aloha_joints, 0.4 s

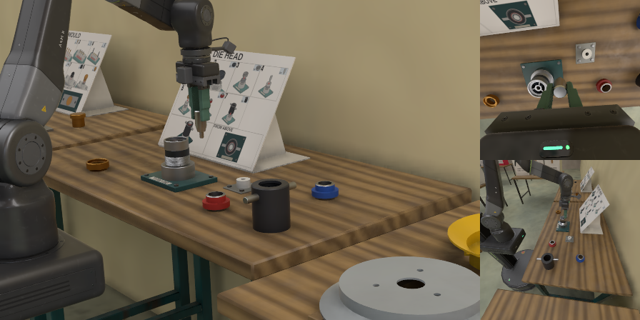R joints -22 35 78 0 66 22, 568 136 165, 1 -1 -100, 0 -100 1, 26. Torso joints 417. Base. Camera -432 -1356 523, 58 78 -25, 80 -60 -4
[-0.388, 0.618, 1.359, -0.008, 1.160, 0.391, 0.24, 0.417, 0.000, 0.000, 0.000]

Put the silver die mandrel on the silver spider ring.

[-0.515, 0.590, 1.357, -0.004, 1.192, 0.516, 0.00, 0.417, 0.000, 0.000, 0.000]
